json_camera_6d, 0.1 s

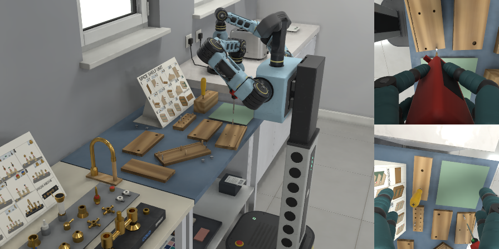R 186 -403 2523, 0 90 43, 95 14 -29, 112, tips 19 -66 131, 19 66 131, -19 66 131, -19 -66 131. L 247 -195 2293, 0 89 46, -89 -21 40, 15, tips 21 16 129, 19 -16 129, -19 -16 129, -19 19 130. Base. Camera 1869, 0 -90 -43
{"right": {"position": [0.186, -0.403, 2.523], "rotation": [0.319, -0.407, 0.856, 0.948, 0.135, -0.289], "gripper": 0.112, "thumb": [0.019, -0.066, 0.131], "index": [0.019, 0.066, 0.131], "middle": [-0.019, 0.066, 0.131], "ring": [-0.019, -0.066, 0.131]}, "left": {"position": [0.247, -0.195, 2.293], "rotation": [-0.453, 0.406, -0.794, -0.891, -0.207, 0.403], "gripper": 0.015, "thumb": [0.021, 0.016, 0.129], "index": [0.019, -0.016, 0.129], "middle": [-0.019, -0.016, 0.129], "ring": [-0.019, 0.019, 0.130]}, "base": [0.000, 0.000, 0.000]}

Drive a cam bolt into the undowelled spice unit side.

{"right": {"position": [0.186, -0.403, 2.523], "rotation": [0.319, -0.409, 0.855, 0.948, 0.135, -0.289], "gripper": 0.112, "thumb": [0.019, -0.066, 0.131], "index": [0.019, 0.066, 0.131], "middle": [-0.019, 0.065, 0.131], "ring": [-0.019, -0.066, 0.131]}, "left": {"position": [0.247, -0.194, 2.293], "rotation": [-0.453, 0.407, -0.794, -0.892, -0.207, 0.403], "gripper": 0.000, "thumb": [0.019, -0.008, 0.116], "index": [0.019, 0.021, 0.105], "middle": [-0.020, 0.022, 0.104], "ring": [-0.020, -0.021, 0.105]}, "base": [0.000, 0.000, 0.000]}
